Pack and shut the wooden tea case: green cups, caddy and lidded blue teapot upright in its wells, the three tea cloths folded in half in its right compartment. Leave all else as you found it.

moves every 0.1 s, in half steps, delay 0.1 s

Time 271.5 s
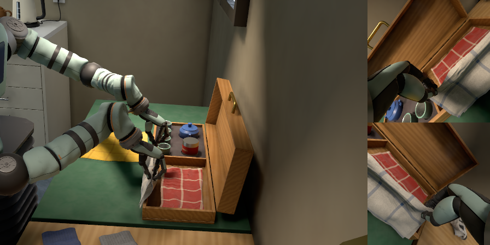C523 R490649492505600500600495502000t511534603i518542605m503549603e413621439 L489649544505600500400505499000t512467604i518459605m504453602e423616606

R522510500501500496500 L522512500499500494500
R522510500499500496500 L522510500499500496500
R522510500499500494500 L525510502501500496500
R522510500501500494500 L525512502501500494500
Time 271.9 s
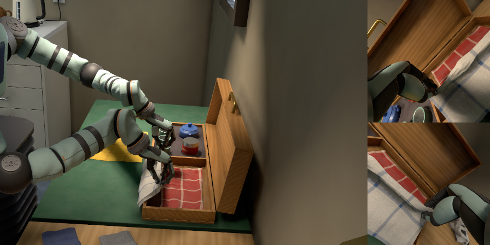C523 R496653492508600500600492501000t511534603i518542605m503549603e414621441 L495653544508600500400508499000t512467604i518459605m504453602e424616604

R522510500 L522512500499500494500
R522510500499500496500 L522510500499500496500
R524510500499500494500 L523510502499500496500
R524510500 L523510502499500494500
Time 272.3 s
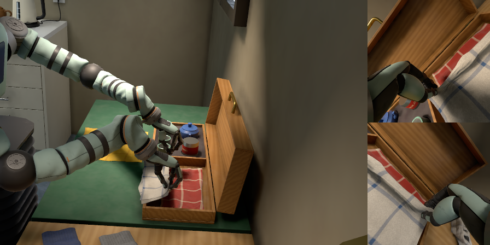C523 R502656492512599500599488501000t511534603i518542605m503549603e416621444 L501656544511599500401511499000t512467604i518459605m504453602e424616601

R522512500499500496500 L523510502
R522510500501500494500 L523512502501500496500
R522510500 L522512500501500496500
R522512500499500496500 L522512500499500496500
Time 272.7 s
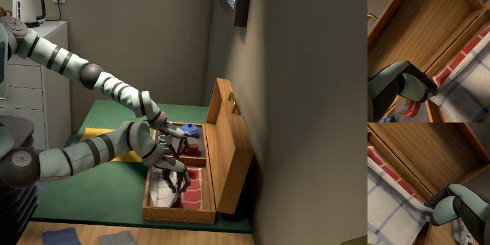C523 R507659492514599500599486501000t511534603i518542605m503549603e417621448 L507659544514599501401514499000t512467604i518459605m504453602e425615597

R522512500499500496500 L523512502499500496500
R522510500499500496500 L523512502499500496500
R522510500499500496500 L522512500499500496500
R520512501 L521512503499500496500
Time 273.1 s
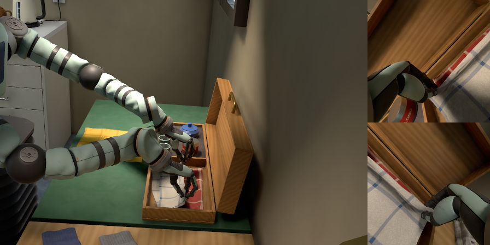C523 R513662492517599500599483502000t511534603i518542605m503549603e420621452 L513663544516599500401516499000t512467604i518459605m504453602e426614592

R520512501502500498500 L521512503
R520512501501500496500 L521512503501500496500
R518510501499500496500 L518510499
R516508499 L514508502500500498500
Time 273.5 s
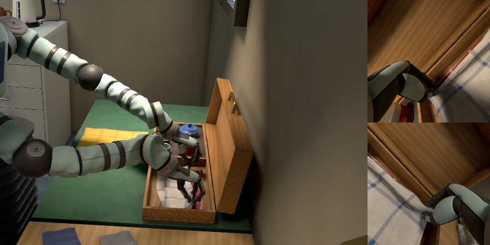C523 R518666493518598500598482501000t511534603i518542605m503549603e422620457 L518666544518598501402518499000t512467604i518459605m504453603e426612585

R510504500500500498500 L509504503
R504502501 L502502502
L498498502
hold
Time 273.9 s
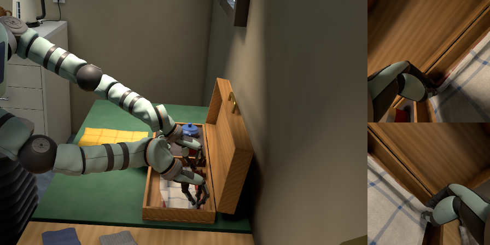C523 R521667492519598500598481501000t511534603i518542605m503549603e423619459 L520668544519598500402519499000t512467604i518459605m504453603e426610581

hold
hold
hold
hold
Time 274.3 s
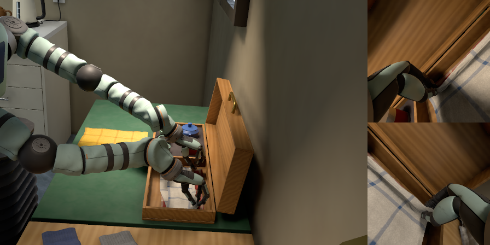C523 R521667492519598500598481501000t511534603i518542605m503549603e423619459 L520668544519598500402519499000t512467604i518459605m504453603e426610581

L493494505
hold
L494496503
hold
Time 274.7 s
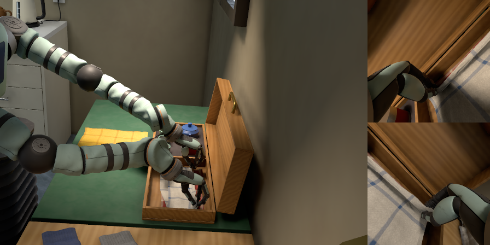C523 R521667493519598500598481501000t511534603i518542605m503549603e423619459 L520668544519598500402519499000t512467604i518459605m504453603e426611582

hold
Rt505520491i498484492m500497499 Lt503479490i497517491m500499500
Rt503506498i500497498m500503501 Lt502493496i499503497m500495501
Rt502490501i500513500m500510502 Lt501509500i500486501m500489502
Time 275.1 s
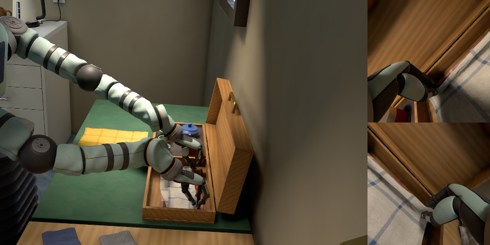C523 R521667492519598500598481501000t511534603i518542605m503549604e423619459 L520668544519598500402519499000t512466603i518458605m504451603e426611581

Rt502484502i500518500m500512502 Lt501516501i500482501m500488502
Rt502482502i499519499 Lt501518502i499480500
Rt501489501i499511500 Lt500511501i499489499m500496501
Rt500496500i500504500 Li499496499
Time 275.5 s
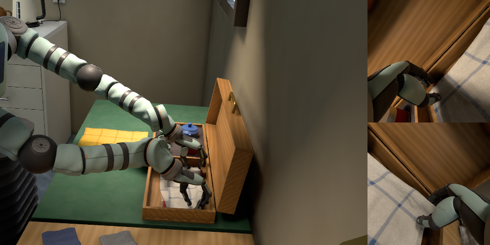C523 R521667492519598500598481501030t513518605i518561605m503561606e423619459 L520668544519598500402519499030t513482604i518439605m504440605e426611581

hold
Ri500499500 Li500501500
hold
Lt500499500
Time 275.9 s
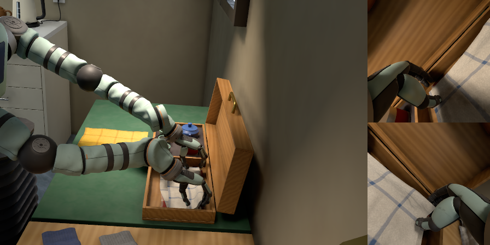C523 R521667492519598500598481501031t513517604i518561605m503561606e423619459 L520668544519598500402519499031t513483604i517439605m504439605e426611581

hold
hold
hold
hold
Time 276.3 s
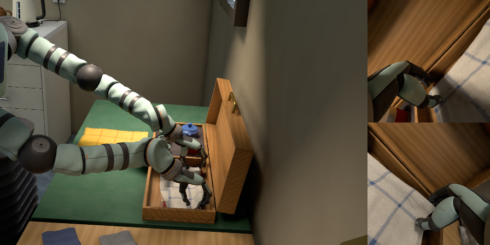C523 R521667492519598500598481501031t513517604i517561605m503561606e423619459 L520668544519598500402519499030t513482604i517439605m504439605e426611581

hold
hold
hold
R496494501 L494494503
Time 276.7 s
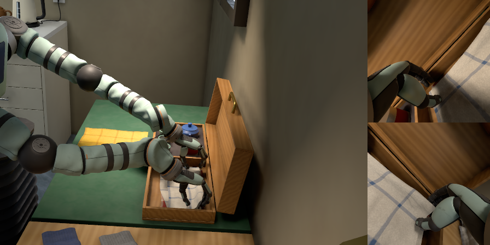C523 R521667492519598500598481501031t513517604i517561605m503561606e423619459 L520668544519598500402519499030t513482604i517439605m504439605e426611581

R496492501 L494490503
R496486501 L494486501
R494480501 L492480501
R494476503 L492474503
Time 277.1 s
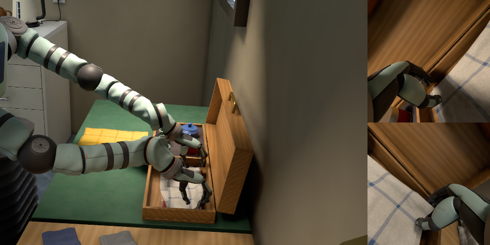C523 R520665492519598500598481501031t513517604i517561605m503561606e423619458 L520665544519598500402519499030t513482604i517439605m504439605e427611584

R494472501 L492472503
R494470501 L492472501e504490514
R494474501e505488495 L492474503e506490513
R494480501e506488497 L492478501e503492508
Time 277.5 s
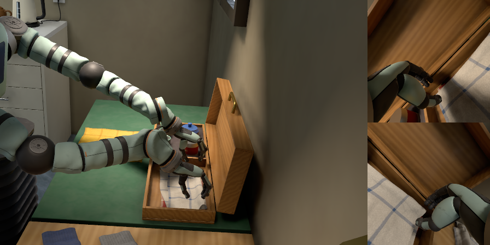C523 R520660492519598500598481501031t513517604i517561605m503561606e423617456 L519660544519598500402519499030t513482604i517439605m504439605e428609588

R496484503 L494484501
L496490501
R496494501
hold
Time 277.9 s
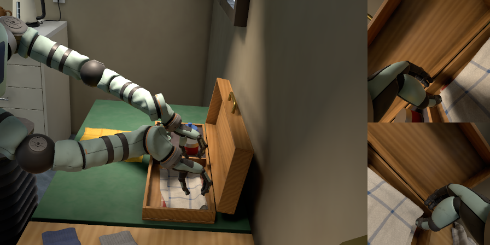C523 R519658493519598500598481502031t513517604i517561605m503561606e423616455 L519658544519598500402519499030t513482604i517439605m504439605e428609589

hold
R498496500
hold
hold
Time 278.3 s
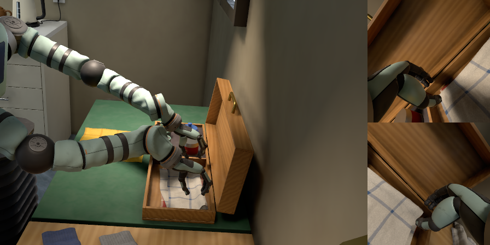C523 R519658492519598500598481501031t513517604i517561605m503561606e423616455 L519658544519598500402519499030t513482604i517439605m504439605e428609589

hold
hold
R490494502 L490494502
R482492501500500502500 L482492501
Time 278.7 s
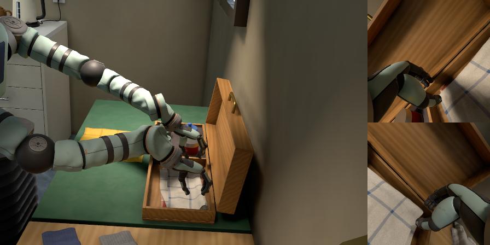C523 R519658493519598500598481501031t513517604i517561605m503561606e423617455 L518658544519598500402519499030t513482604i517439605m504439605e428609589

R472488500501500504500 L472488500500500502500
R460484500501500504500 L460486502501500504500
R450482502501500506500 L450482502499500506500
R443482501499502508500 L443482501499500508500
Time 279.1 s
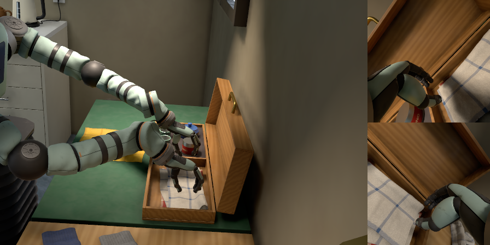C523 R511656492516599501599484501031t513517604i517561605m503561606e419619449 L510656544516599500401516499030t513482604i517439605m504439605e426612597

R441482501499502508500 L442484503499500508500
R441486501499500508500 L442486503499500508500
R441490501500500510500 L439490502502500510500
R441492501502500510500e486502478 L441492501502500510500e493508519
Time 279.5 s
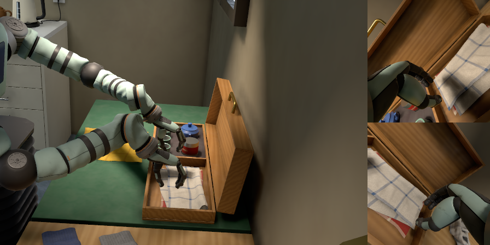C523 R498653492510600500600490501031t513517604i517561605m503561606e415622443 L497653544511599500401511499030t513482604i517439605m504439605e424616604

R447492500499500508500 L447494500500500510500e495504517
R454494501499500508500 L453496499499500508500
R468496501501500506500 L467496499501500506500
R480496501501500504500 L480496501501500504500
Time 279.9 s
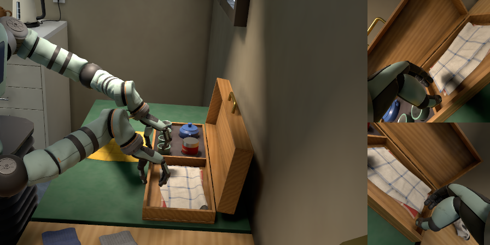C523 R488653492505600500600495500031t513517604i517561605m503561606e412622438 L488653544505600500400505499030t513482604i517439605m504439605e422617607

hold
hold
hold
hold
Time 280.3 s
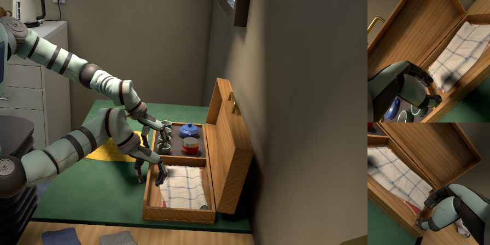C523 R487653492504600500600496501031t513517604i517561605m503561606e411622438 L487653544504600500400504499030t513482604i517439605m504439605e422618608

hold
hold
L498498500
hold
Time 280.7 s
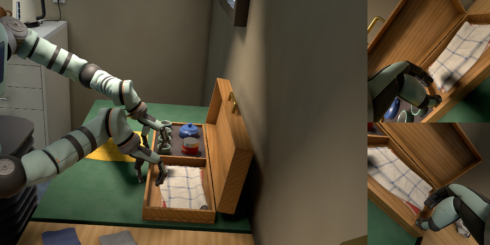C523 R487653492504600500600496501031t513517604i517561605m503561606e411622438 L487653544504600500400504499030t513482604i517439605m504439605e422618608

hold
hold
R491496508t500495500i500506500m500506500 L493496507t500506500i500494500m500494500
R486496516t500489500i500511500m500511500 L486496516t500512500i500488500m500488500
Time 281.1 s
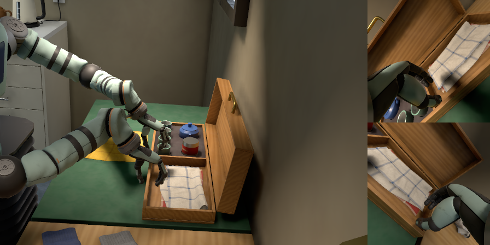C523 R487653493504600500600496501032t513517605i517561605m503562606e411622438 L486653544504600500400504499031t513482604i517439605m504439605e422618608

R478496530500500502500t500484500i500516500m500516500 L476494530500502502500t500517500i500483500m500483500
R468494542t500486500i500513500m500513500 L468494542499502504500t500514500
R460492553498500502500 L462494551
R455494560499500504500 L459492557500500502500
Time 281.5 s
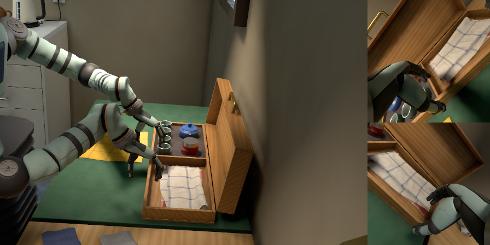C523 R480652501502600500600498501064t513501605i518577605m503578606e412625442 L480652553503600500400503500064t513499604i517422605m503423605e418620618

R455494562 L457494562501502504500
R457496562500502502500 L457496562
R459498563500502502500 L459498563501500504500
R462500565500500502500 L463500563501500504500
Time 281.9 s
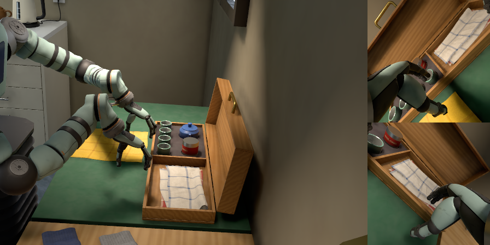C523 R471652515501600500600499499066t513500605i518578605m503578606e414629451 L471652567501600500400501501066t513500604i517422605m503422605e410620631

R464502565 L466502564e461486559
R466502564 L466502566e457482560
R466502566 L468502566
R468502566e507506556 L470504566
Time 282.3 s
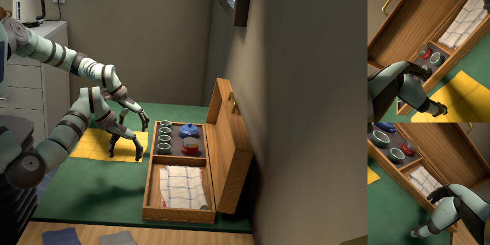C523 R463653530500600500600500500066t513500605i518578605m503579606e414632463 L463653581500600500400500501066t513500604i517422605m504422605e400616645

R468504566e507504556 L470506566
R468506566e501506557 L470506566
R468504566e497504559 L472504565
R468504566 L470504566
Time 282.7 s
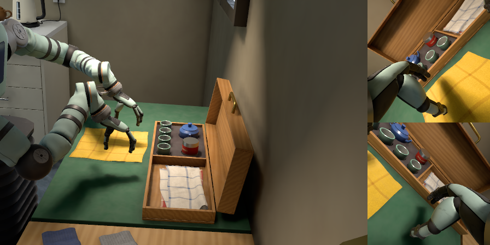C523 R457655545500600500600500500066t513500605i518578605m503579606e414633476 L457655596500600500400500501066t513500604i517422605m504422605e387611656

R468504564 L470504566
R468504564 L470504564
R467510562 L469510562
R466518556e491494546 L468518556
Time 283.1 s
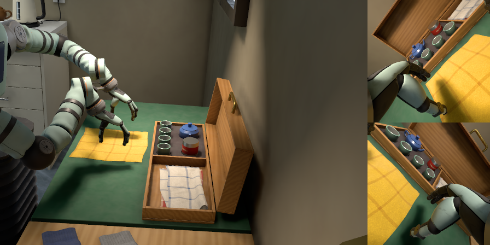C523 R450657560500600500600500500066t513500605i518578605m503579606e411634489 L450657611500600500400500501066t513500604i517422605m504422605e375602664

R469528535e494500525 L469530535
R474536514e491508508 L474538516
R480532503e492508499 L482530503
R488518500 L489516498
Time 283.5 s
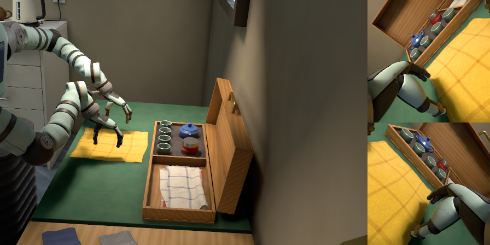C523 R444664565500600500600500500066t513500605i518578605m503579606e409635492 L445664616500600500400500501066t513500604i517422605m504422605e368602665

R493506497 L494506499
hold
L498498498
hold
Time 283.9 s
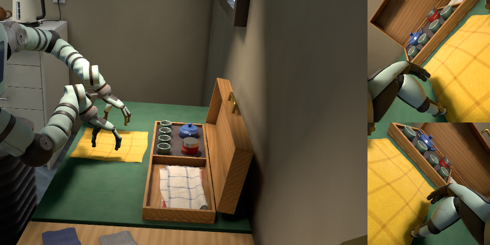C523 R444666565500600500600500500066t513500605i518578605m503579606e409635492 L444666616500600500400500501066t513500604i517422605m504422605e368603665

hold
hold
L499496496
R499498496
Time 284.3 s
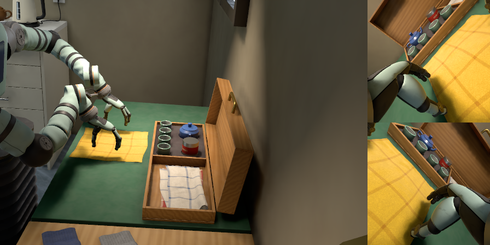C523 R444666565500600500600500500066t513500605i518578605m503579606e409635492 L444666616500600500400500501066t513500604i517422605m504422605e368603665

hold
hold
hold
R498498498 L498498498
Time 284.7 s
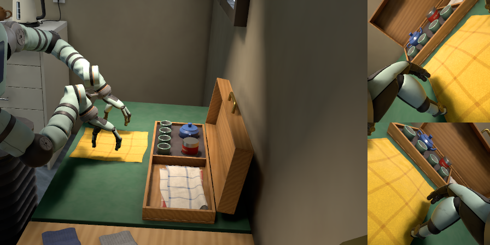C523 R444666565500600500600500500066t513500605i518578605m503579606e409635492 L445666616500600500400500501066t513500604i517422605m504422605e368603665

R497502496 L499502496
R499508496 L499508496
R501514496 L499514496
R501518496 L499518496
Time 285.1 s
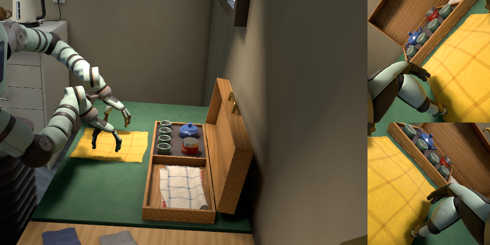C523 R444668565500600500600500500066t513500605i518578605m503579606e409635491 L445668616500600500400500501066t513500604i517422605m504422605e368605665

R499520496 L499520496
R499518496 L500518498
R499516496 L500514498
R500510498 L499508496
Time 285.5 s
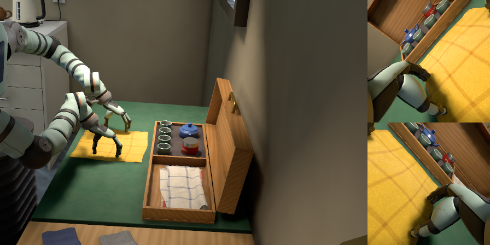C523 R444673564500600500600500500066t513500605i518578605m503579606e409636490 L445673615500600500400500501066t513500604i517422605m504422605e368609663

R500504498 L500504498
R498500498
R498498498
hold
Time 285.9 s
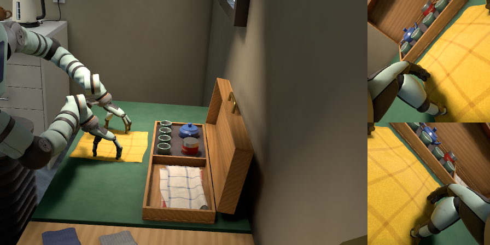C523 R444674564500600500600500500066t513500605i518578605m503579606e409636490 L445674615500600500400500501066t513500604i517422605m504422605e368610663

hold
R498498498 L498498498
R498500498 L498500498
R498502498 L498502498
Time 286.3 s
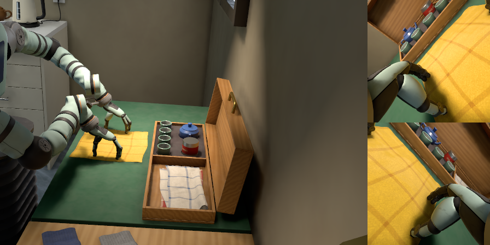C523 R444674564500600500600500500066t513500605i518578605m503579606e409636490 L445674615500600500400500501066t513500604i517422605m504422605e368610663

R498506498 L498504498
Rm501500500 L498506498
L500504498
hold
